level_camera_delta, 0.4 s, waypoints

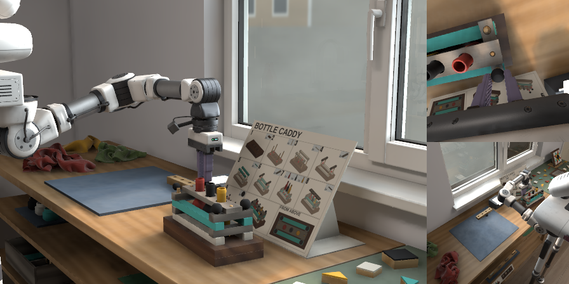R -24 388 1624, -1 100 1, -46 -1 89, 23. Base. Camera 538, 0 18 98, 100 0 0

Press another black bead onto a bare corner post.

R500507500500500500477 B500500500
